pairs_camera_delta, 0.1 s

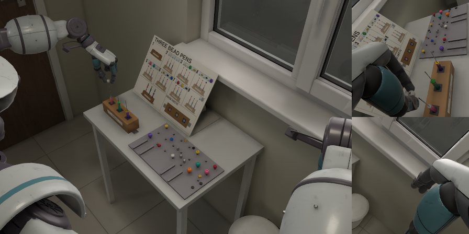R 345 142 811, -1 75 67, 64 -51 58, 119, tips 21 -14 152, 30 130 154, 6 130 155. L -292 -164 1552, 4 75 66, -97 -13 20, 2, tips 22 -43 153, 24 -73 155, 9 -56 78. Base. Camera 1823, 0 -74 -67

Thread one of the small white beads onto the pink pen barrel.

R: position x=+0 y=+0 z=+0 | L: position x=-1 y=+5 z=+2 grip=-2 thumb thumb_x=+1 thumb_y=-9 thumb_z=-2 index index_x=+1 index_y=+8 index_z=-2 middle middle_x=+0 middle_y=+0 middle_z=+0 | base forward=+0 left=+0 turn_left=+0.0
